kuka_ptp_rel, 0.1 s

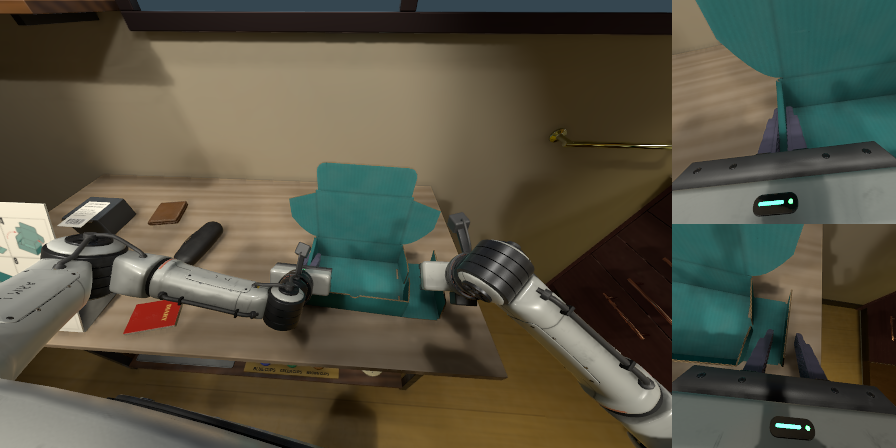R joints 36 30 -49 125 23 -108 50, 463 -162 90, 49 -9 -87, 7 -99 14, 40. L joints 58 40 -101 118 -3 -82 102, 508 156 32, 82 7 -57, 8 -100 0, 9. Torso joints 377. Base. Head 12 45. Camera 147 17 548, 69 15 -71, 21 -98 0

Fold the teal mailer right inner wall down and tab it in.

R: PTP_REL {A1 -1.53, A2 0.55, A3 -0.72, A4 -1.06, A5 -1.34, A6 2.50, A7 0.07}
L: GRIP(8.9)
